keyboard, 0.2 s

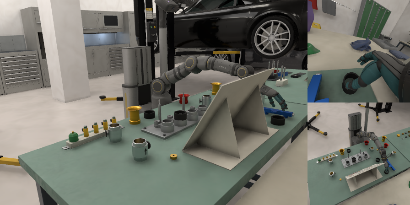R 550 337 1036, 50 87 -6, 13 -14 -98, 67, tips 13 0 104, 18 79 106, 3 79 105. Base. Camera 419, -1 28 96, 100 4 0

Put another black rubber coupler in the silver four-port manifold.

> f8 x1
